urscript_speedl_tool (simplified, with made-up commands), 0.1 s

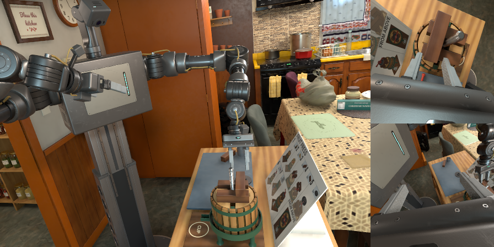R -264 148 761, 38 46 80, 91 -7 -40, 110. L 131 501 803, -9 88 -47, -99 -4 12, 42. Base. Camera 1546, -5 35 93, 99 14 0

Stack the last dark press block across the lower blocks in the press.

right: speedl(in_tool([0.000, 0.000, 0.000, 0.00, 0.00, 0.00]), a=5)
right: rq_move(0)
left: speedl(in_tool([-0.134, -0.016, 0.032, 0.09, -0.22, -0.66]), a=5)
left: rq_move(120)
set_base([0.000, 0.000, 0.00])
